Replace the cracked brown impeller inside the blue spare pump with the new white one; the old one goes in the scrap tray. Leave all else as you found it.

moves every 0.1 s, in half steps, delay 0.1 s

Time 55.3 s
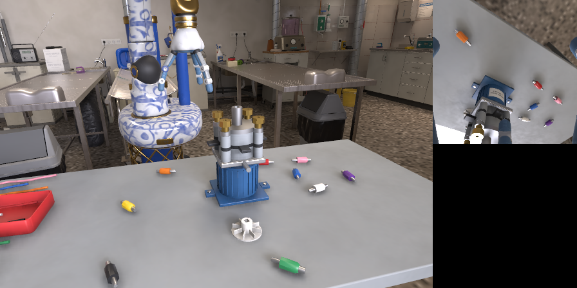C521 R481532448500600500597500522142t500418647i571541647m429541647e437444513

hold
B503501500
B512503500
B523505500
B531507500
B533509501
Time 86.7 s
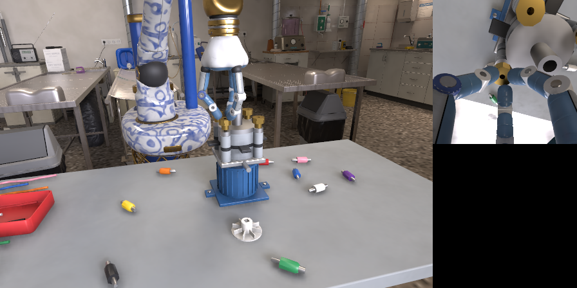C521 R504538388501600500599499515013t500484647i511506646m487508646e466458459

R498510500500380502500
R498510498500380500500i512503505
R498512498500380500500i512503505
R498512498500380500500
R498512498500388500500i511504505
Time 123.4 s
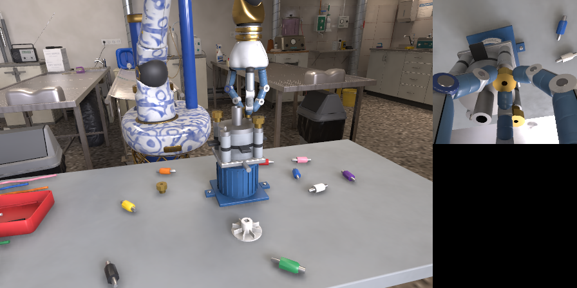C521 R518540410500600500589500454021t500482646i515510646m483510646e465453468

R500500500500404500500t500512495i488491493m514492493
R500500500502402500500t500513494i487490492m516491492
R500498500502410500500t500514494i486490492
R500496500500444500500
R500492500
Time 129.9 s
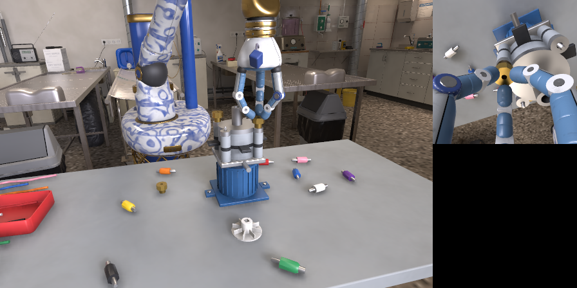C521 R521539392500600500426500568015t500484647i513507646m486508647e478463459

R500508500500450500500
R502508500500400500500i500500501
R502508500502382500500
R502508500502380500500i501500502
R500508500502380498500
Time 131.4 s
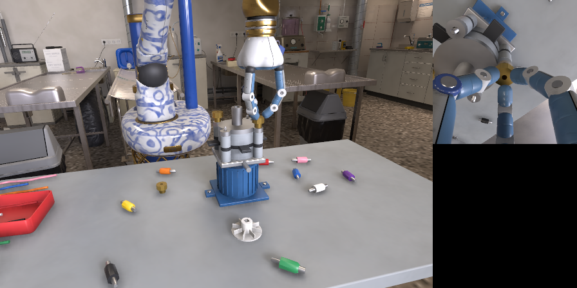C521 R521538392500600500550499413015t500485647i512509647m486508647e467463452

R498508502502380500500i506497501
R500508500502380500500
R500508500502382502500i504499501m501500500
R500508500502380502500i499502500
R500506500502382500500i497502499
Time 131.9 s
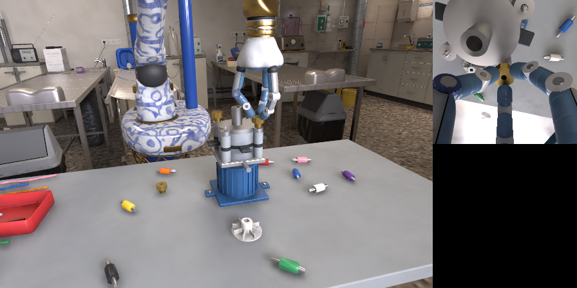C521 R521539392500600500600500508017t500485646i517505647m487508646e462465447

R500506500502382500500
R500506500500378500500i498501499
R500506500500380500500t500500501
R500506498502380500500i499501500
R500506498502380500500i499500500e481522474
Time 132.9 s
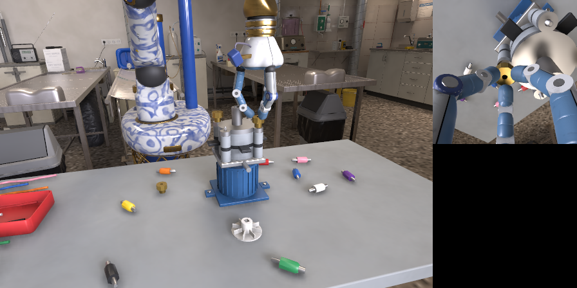C521 R521539392500600499462501592015t500485647i514508647m487508646e455471439

R502506500m499498500
R502498500t500499500
R502490500502508500500
R502490500500550500500t500499500m499500500
R498494500500594500500m500501500
R498498500500612500500i500499500
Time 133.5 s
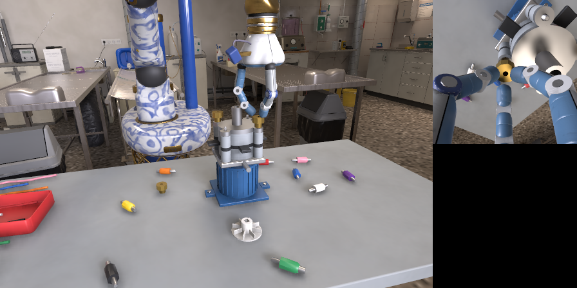C521 R521537392500600500478500597015t500484647i513508647m486507647e456470440

R500500500500618500500
R500500500500618500500i501500500
R500500500500618500500
R500498500500618500500e514492513
R500498500500618502500
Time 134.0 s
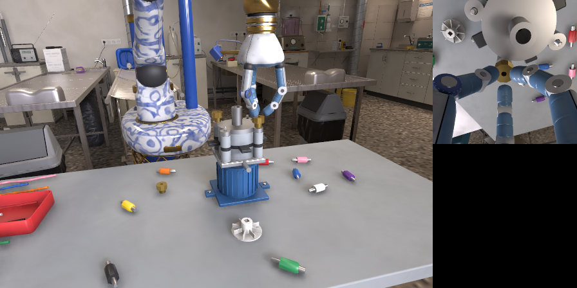C521 R521537392500600500584499555015t500484647i513508647m487508647e461466446

R498500500500616502500
R500500500500616500500
R500500500500618500500
R500500500500618500500
R500500500498618500500
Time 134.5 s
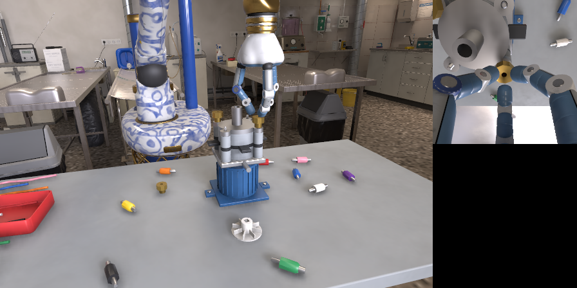C521 R521537392500600501585500448015t500484647i514508647m487508647e465464450

R498500500498616502500
R498498500500618500500
R500498500500618500500
R500500500500618500500
R500500500500618500500e511496508
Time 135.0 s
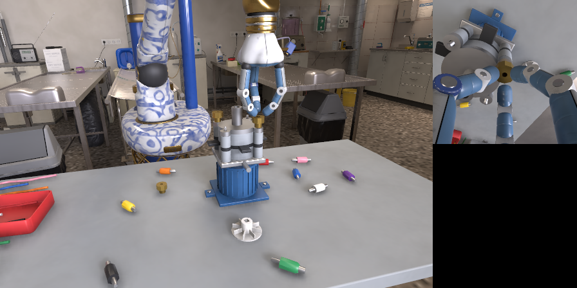C521 R521537392500600500490500401015t500484647i514508647m487508647e470463454

R498500502500616500500
R498500502500618500500
R500500500500618502500
R500500500500610502500
R500510500498568500500
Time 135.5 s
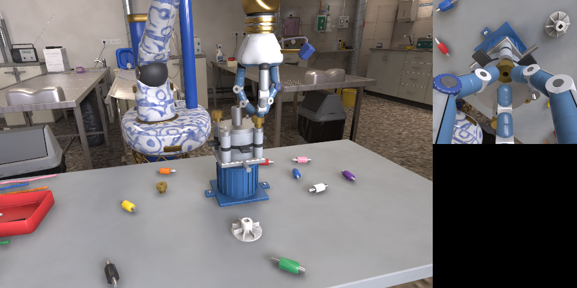C521 R521537392500600501407500464015t500484647i514508647m487508647e474462457

R500516500498516500500
R500512500500454500500
R502508500502404500500t500501500
R502508500502382500500
R502508502500380500500
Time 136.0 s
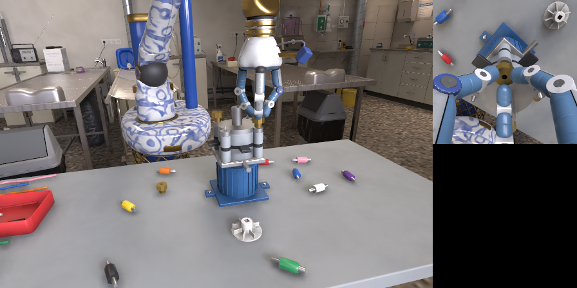C521 R521538392500600500413500450015t500484647i513509646m486507646e473462456

R500508502500378500500t500500499i502498501m501501500
R500508500502378500500
R500508500504380501500i502497501e480510477
R500506502502378500500e478510477
R500506502502376500500m501501500
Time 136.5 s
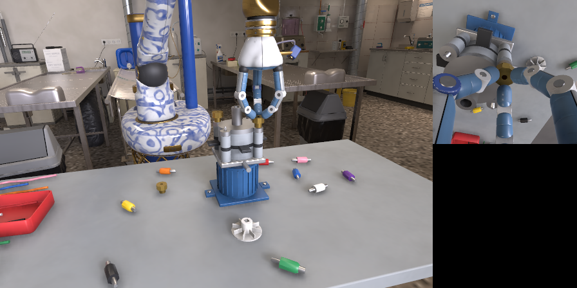C521 R521538392500600500518499402015t500484646i512509646m486507646e467463452

R502508502502378500500
R500508500502380500500i503497501
R500506500502378502500
R500506500502378502500t500500501
R500506500502378500500
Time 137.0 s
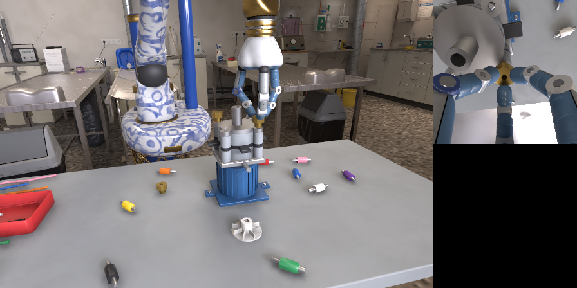C521 R521538392500600500597500475015t500484646i512508646m486507646e463465448

R500506500500380500500i504498502
R498506500500380500500m501501501
R498506500500380500500
R498506498500380500500t500501500
R500508498500378500500i504499502e481518475
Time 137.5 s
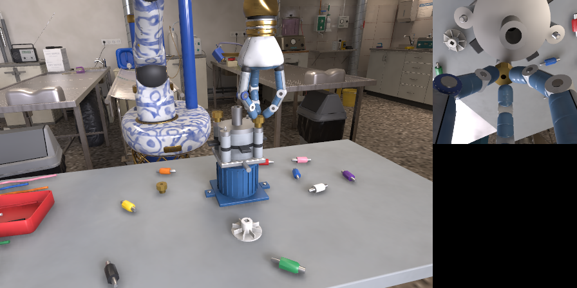C521 R521538392500600500573500568014t500484647i513507646m487508647e460467445

R500508498500380500500m499500500e481520474
R500508498500380500500i504500502e483518476
R500508498500386500500
R500508498500428500500
R500508498500474500500
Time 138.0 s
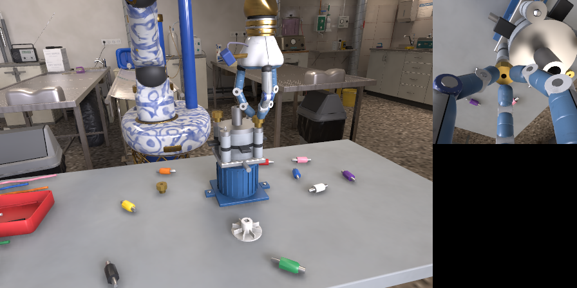C521 R521538392500600500467500594015t500485647i513507647m487508647e455471439

Rt500500499i504500501
hold
R502506498500498498500
R502496498i504501502
R500488498500506500500
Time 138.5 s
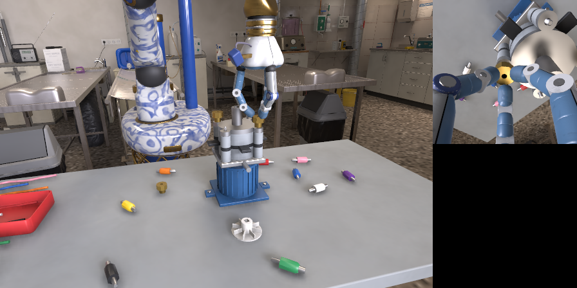C521 R521538392500600500462500592016t500485646i515507647m487508647e455471439

R500490498500548500500t500500501i501501501m500499500
R500494500500594500500i498500499
R500498500500614500500i497500499
R500500500500616500500
R498500500500618500500
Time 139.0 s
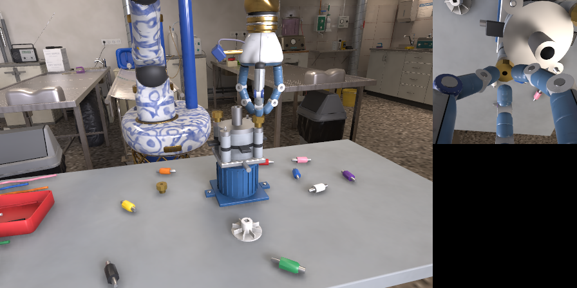C521 R521537392500600500541500591016t500485647i515508647m487508647e458468443

R500498500498620500500
R500498500498618500500
R500500502500618500500e512494511
R498500500500616500500
R498500500500618500500
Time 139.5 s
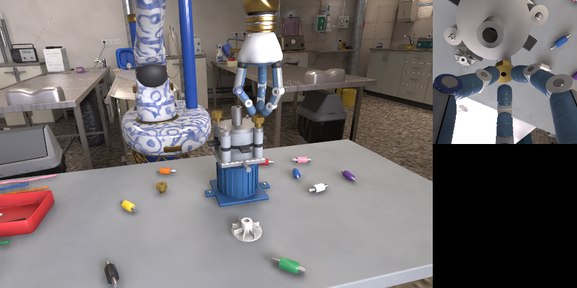C521 R521537392500600500599500514015t500485647i514508647m487507647e461465447

R500500500500620500500
R500500500500620500500
R500500500500618500500
R500500500500616500500
R500498500500618500500
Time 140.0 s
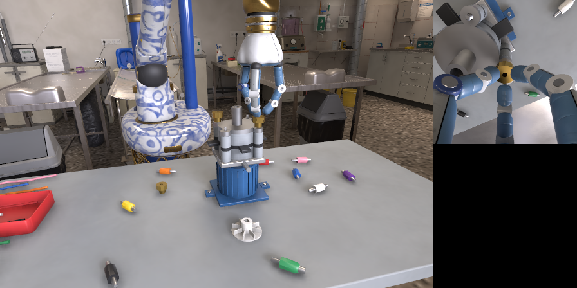C521 R521537392500600500545500411015t500485647i514508647m487507647e467463451

R500498500500618500500
R500500500500616500500
R500500500500618502500
R498500500500618502500
R498500500498616500500
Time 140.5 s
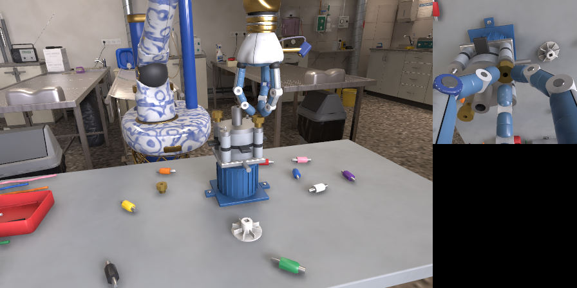C521 R521537392500600501439500421015t500485647i514508647m487507647e472463455

R500500500498618500500
R500500502500612500500e509498508
R500510502500568500500
R500516500500514500500
R500512500500454500500
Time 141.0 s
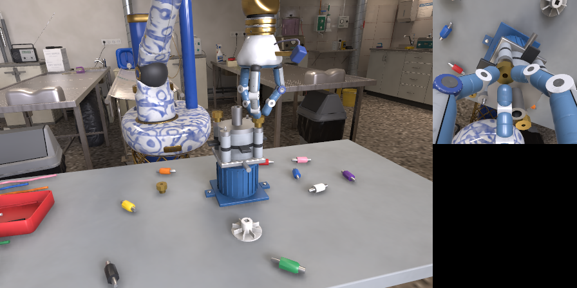C521 R521538392500600500401501483015t500485647i514508647m487507647e473462457

R500508500500404500500i499500500
R502508498500384500500
R502508500500380500500i500498500m501502500
R502508500502378500500
R502506500502376500500
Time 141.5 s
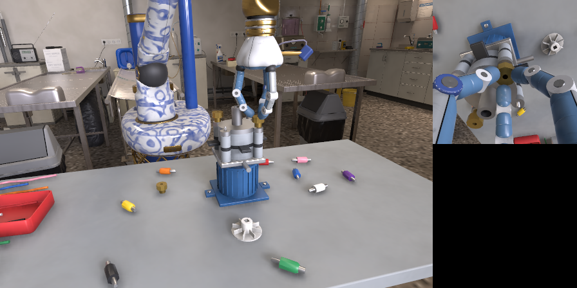C521 R521538392500600500463500407015t500485647i513509647m486507647e470463454

R502506500502380500500m501502500
R502506500502378498500i500497500m502502500
R502506500502378498500
R500506500500380500500t500499500i501497500
R502506500500378500500t500499499i501497500m503502500e480508479
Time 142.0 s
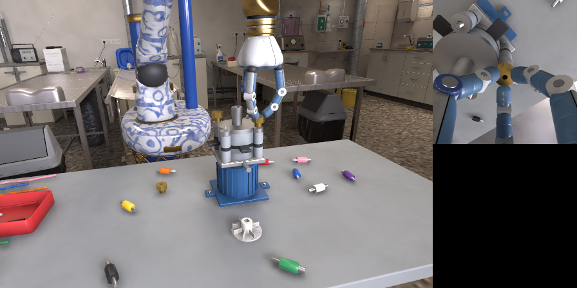C521 R521538392500600499568499427015t500485647i513508647m485507647e466463451

R502506500502380500500
R500506502502378500500m503503500
R500506502502378500500
R500506502502378500500t500502499i496498498m505499498
R500506500502378500500t500506497i491495495m510495495
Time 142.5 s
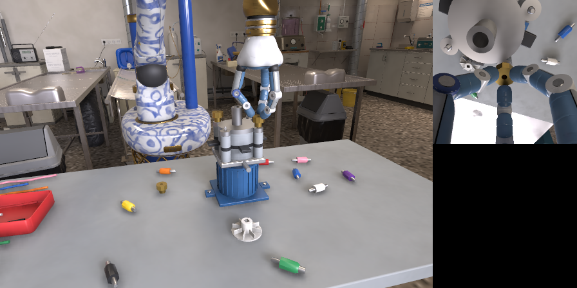C521 R521538392501600500596499529015t500484646i513507646m486507646e461466446

R500506500500378500500t500510495i485493492m515492492
R498506500500380500500t500510495i485492491m516493491
R498506498500382502500e483518476
R500506498500378502500
R500504498500378500500
